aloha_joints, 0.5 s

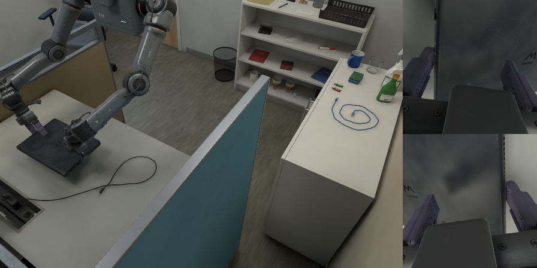R joints 32 10 9 45 -78 -62 62, 536 -227 860, 1 41 -91, -1 -91 -41, 94. L joints 42 6 -37 42 -67 -35 89, 541 36 860, -2 -40 -91, 0 -91 40, 94. Torso joints 574. Base. Camera 1052 1040 1953, -60 -36 -71, -51 86 -1
[0.738, 0.105, -0.653, 0.727, -1.170, -0.608, 1.553, 1.00, 0.550, 0.182, 0.161, 0.787, -1.354, -1.081, 1.081, 1.00, 0.574, 0.000, 0.000, 0.000]

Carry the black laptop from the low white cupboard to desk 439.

[0.732, 0.087, -0.637, 0.724, -1.155, -0.556, 1.529, 1.00, 0.567, 0.166, 0.178, 0.745, -1.359, -1.043, 1.068, 1.00, 0.575, 0.006, -0.009, -0.021]
